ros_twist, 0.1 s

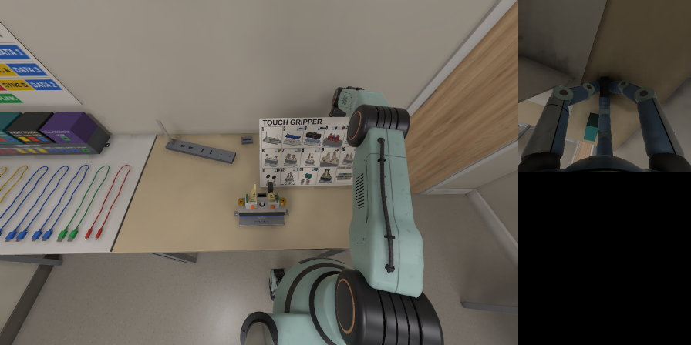R 639 -122 19, -10 4 -99, 99 -10 -11, 13, tips 0 -15 147, 13 8 147, -11 6 147. Base. Head 0 58. Camera 37 210 705, 53 0 -85, 0 -100 0

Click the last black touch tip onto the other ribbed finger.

twist: {linear: {x: 0.000, y: 0.000, z: 0.000}, angular: {x: 0.00, y: 0.00, z: 0.00}}
gripper: {position: 0.000}
thumb: {thumb_x: 0.000, thumb_y: 0.010, thumb_z: -0.006}
index: {index_x: -0.016, index_y: -0.007, index_z: -0.015}
middle: {middle_x: 0.025, middle_y: -0.012, middle_z: -0.015}
cmd_vel: {linear: {x: 0.000, y: 0.000}, angular: {z: 0.00}}
head: {pan: 0.00, tilt: 0.00}
